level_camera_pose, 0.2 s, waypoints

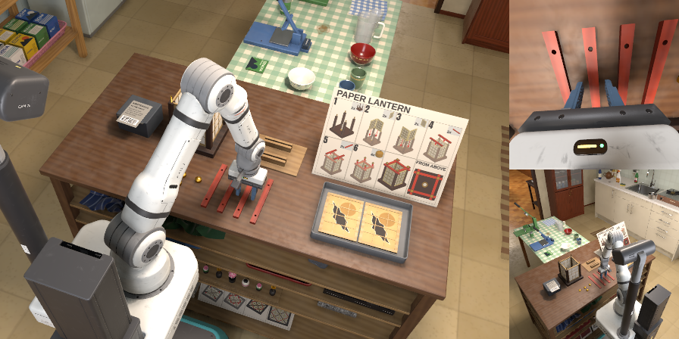R 54 1268 967, 0 100 0, -94 0 33, 40. Base. Camera 1282, 5 76 64, 100 -6 0
R513817492500600500406500533040 B500500500

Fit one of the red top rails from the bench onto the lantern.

R513817492500600500406500533000
